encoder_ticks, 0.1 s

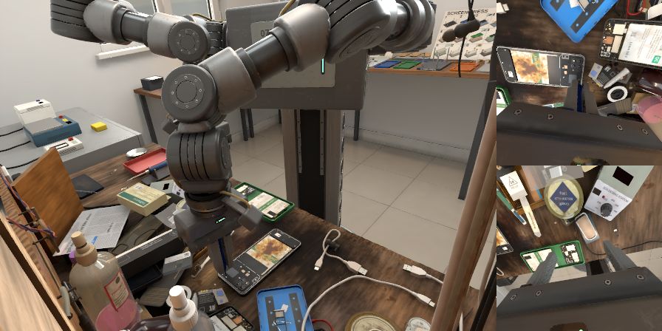R joints 109 19 -107 136 -70 5 49, 371 -140 92, 0 0 -100, -41 -91 0, 88. L joints 102 -12 -126 58 -62 29 43, 600 -8 44, 0 1 -100, 86 -52 0, 8. Torso joints 618. Base. Camera 912 215 425, -80 -39 -47, -38 92 -11
3286,2268,831,3591,1251,2106,2601,88,3206,1907,615,2709,1342,2383,2536,8,618,0,0,2048

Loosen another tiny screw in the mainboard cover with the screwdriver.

3288,2268,832,3592,1251,2107,2601,88,3220,1904,590,2725,1372,2399,2225,0,617,0,0,2048
